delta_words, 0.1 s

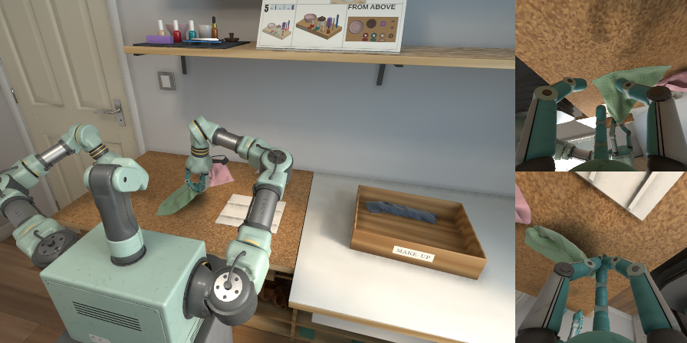R -212 549 889, -14 98 11, -25 7 -96, 2, tips 0 -8 146, 8 4 146, -7 5 145. L -477 564 922, 51 86 -1, -11 8 99, 50, tips 0 33 147, 28 -16 146, -29 -17 147. Base. Camera 666, 0 47 88, 100 -1 0

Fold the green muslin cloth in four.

R left 5 up 47 away 2 tipaway 2 cw 4 tipleft 5 close 1t500512493i483491489m516491489 L left 15 up 21 away 3 tipaway 2 cw 2 tipright 9 close 1t500500500i500500500m500500500 B500500500
